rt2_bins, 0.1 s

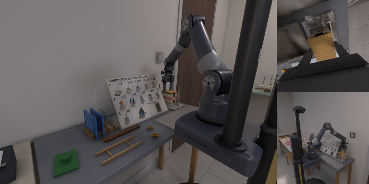R 517 -185 129, -1 0 -100, 10 -99 0, 74. Base. Camera -186 622 385, 78 -57 -25, -59 -81 0

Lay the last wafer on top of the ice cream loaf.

0 128 128 126 128 128 128 86 128 128 128
